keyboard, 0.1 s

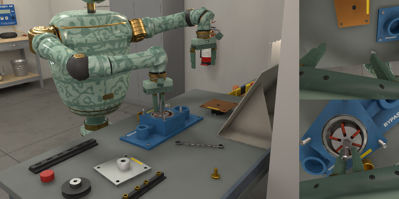R 20 408 1133, 0 100 1, -95 1 -33, 14. L 237 279 1359, 0 100 0, -87 0 -49, 103. Base. Camera 491, -1 31 95, 100 4 0

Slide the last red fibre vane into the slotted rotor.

-
